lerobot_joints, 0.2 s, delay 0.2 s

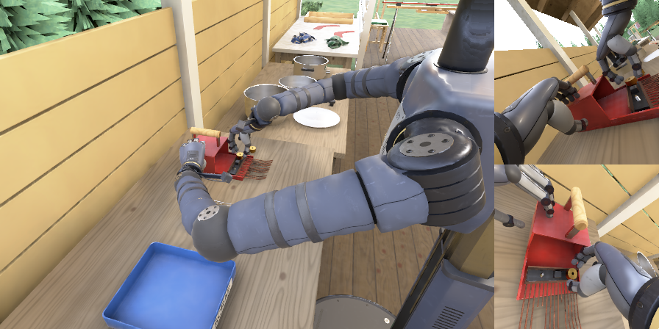R joints 59 41 -75 107 28 -85 83, 563 -183 49, 2 0 -100, 95 -32 3, 34, tips 15 23 124, 24 71 126, 7 71 126, -10 40 66, -21 39 59. L joints 64 21 -91 65 21 19 46, 650 -67 67, 35 -63 -69, -32 62 -72, 48, tips 15 -15 124, 21 -78 125, 4 -79 125, -12 -79 122, -28 -81 109. Torso joints 736. Base. Camera 157 630 628, 35 -74 -57, -91 -42 0
{"right_j1.pos": 58.9, "right_j2.pos": 41.3, "right_j3.pos": -74.9, "right_j4.pos": 106.6, "right_j5.pos": 28.4, "right_j6.pos": -84.6, "right_j7.pos": 82.6, "right_grip.pos": 35, "right_thumb_x.pos": 15.0, "right_thumb_y.pos": 22.7, "right_thumb_z.pos": 124.0, "right_index_x.pos": 23.7, "right_index_y.pos": 71.2, "right_index_z.pos": 125.7, "right_middle_x.pos": 6.6, "right_middle_y.pos": 71.1, "right_middle_z.pos": 125.5, "right_ring_x.pos": -10.1, "right_ring_y.pos": 40.3, "right_ring_z.pos": 65.8, "right_little_x.pos": -21.1, "right_little_y.pos": 39.4, "right_little_z.pos": 59.2, "left_j1.pos": 63.7, "left_j2.pos": 21.2, "left_j3.pos": -91.2, "left_j4.pos": 64.7, "left_j5.pos": 21.5, "left_j6.pos": 19.1, "left_j7.pos": 46.0, "left_grip.pos": 50, "left_thumb_x.pos": 15.1, "left_thumb_y.pos": -15.1, "left_thumb_z.pos": 124.3, "left_index_x.pos": 21.3, "left_index_y.pos": -78.1, "left_index_z.pos": 125.0, "left_middle_x.pos": 3.9, "left_middle_y.pos": -78.7, "left_middle_z.pos": 125.2, "left_ring_x.pos": -12.4, "left_ring_y.pos": -78.6, "left_ring_z.pos": 121.7, "left_little_x.pos": -27.5, "left_little_y.pos": -81.0, "left_little_z.pos": 109.3, "t1.pos": 735.6, "forward.pos": 0.0, "left.pos": 0.0, "turn_left.pos": 0.0}

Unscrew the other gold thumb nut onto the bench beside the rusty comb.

{"right_j1.pos": 58.1, "right_j2.pos": 29.1, "right_j3.pos": -71.2, "right_j4.pos": 96.3, "right_j5.pos": 26.5, "right_j6.pos": -108.7, "right_j7.pos": 106.6, "right_grip.pos": 35, "right_thumb_x.pos": 15.2, "right_thumb_y.pos": 23.6, "right_thumb_z.pos": 123.9, "right_index_x.pos": 23.6, "right_index_y.pos": 71.2, "right_index_z.pos": 125.9, "right_middle_x.pos": 6.6, "right_middle_y.pos": 70.9, "right_middle_z.pos": 125.7, "right_ring_x.pos": -10.2, "right_ring_y.pos": 40.1, "right_ring_z.pos": 65.4, "right_little_x.pos": -20.7, "right_little_y.pos": 39.5, "right_little_z.pos": 59.4, "left_j1.pos": 64.1, "left_j2.pos": 20.4, "left_j3.pos": -93.1, "left_j4.pos": 63.1, "left_j5.pos": 21.4, "left_j6.pos": 18.9, "left_j7.pos": 47.3, "left_grip.pos": 34, "left_thumb_x.pos": 15.2, "left_thumb_y.pos": -14.6, "left_thumb_z.pos": 124.5, "left_index_x.pos": 20.8, "left_index_y.pos": -76.9, "left_index_z.pos": 125.7, "left_middle_x.pos": 4.6, "left_middle_y.pos": -59.5, "left_middle_z.pos": 121.0, "left_ring_x.pos": -12.5, "left_ring_y.pos": -79.3, "left_ring_z.pos": 121.6, "left_little_x.pos": -27.6, "left_little_y.pos": -81.2, "left_little_z.pos": 109.3, "t1.pos": 735.1, "forward.pos": -0.2, "left.pos": 0.0, "turn_left.pos": 0.0}
